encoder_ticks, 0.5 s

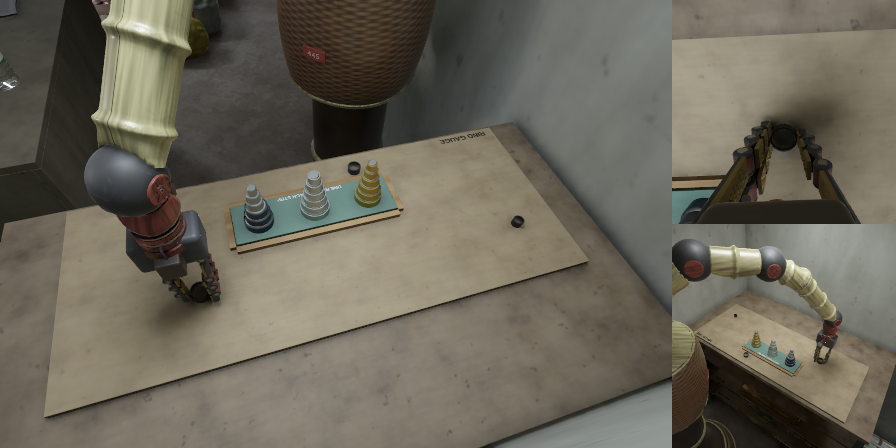R joints -9 60 26 51 0 42 -38, 762 122 36, 1 0 -100, 73 -68 0, 33. Torso joints 415. Camera 887 446 635, -50 -27 -83, -51 86 3
1942,2728,2346,2627,2051,2529,1618,33,415

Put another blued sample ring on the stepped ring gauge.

1935,2544,2403,2782,2051,2502,1625,24,415
